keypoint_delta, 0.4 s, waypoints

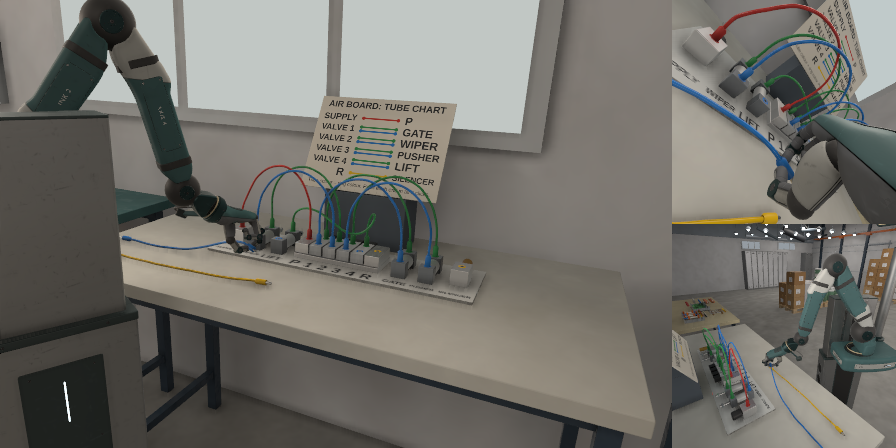R -192 436 1186, 32 95 1, 70 -25 67, 2, tips 18 35 106, 19 58 107, 6 45 62. Base. Camera 502, 1 29 96, 100 -4 0

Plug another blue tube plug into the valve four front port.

R497497494501500509495502502t501506497i501493496m500499501 B500500500
